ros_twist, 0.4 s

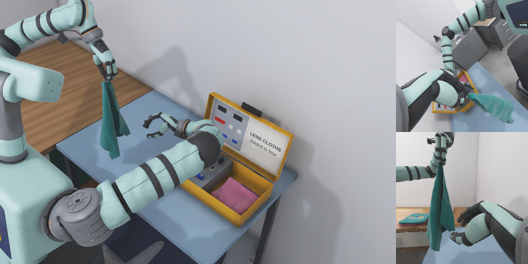R 489 10 1016, -58 57 -58, 43 82 37, 24, tips 13 21 104, 18 58 105, 3 58 105. L 431 128 1192, 0 0 -100, -9 100 0, 0, tips 11 -39 102, 17 -47 105, 4 -42 103. Base. Camera -219 -754 1910, 60 47 -65, 65 -76 6

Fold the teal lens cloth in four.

right_twist: {linear: {x: -0.001, y: -0.004, z: 0.002}, angular: {x: 0.00, y: 0.00, z: 0.00}}
right_gripper: {position: 0.024}
right_thumb: {thumb_x: 0.000, thumb_y: 0.000, thumb_z: 0.000}
right_index: {index_x: 0.000, index_y: 0.000, index_z: 0.000}
right_middle: {middle_x: 0.000, middle_y: 0.000, middle_z: 0.000}
left_twist: {linear: {x: 0.000, y: -0.003, z: 0.001}, angular: {x: 0.00, y: 0.00, z: 0.00}}
left_gripper: {position: 0.000}
left_thumb: {thumb_x: 0.000, thumb_y: 0.000, thumb_z: 0.000}
left_index: {index_x: 0.000, index_y: 0.000, index_z: 0.000}
left_middle: {middle_x: 0.000, middle_y: 0.000, middle_z: 0.000}
cmd_vel: {linear: {x: 0.000, y: 0.000}, angular: {z: 0.000}}
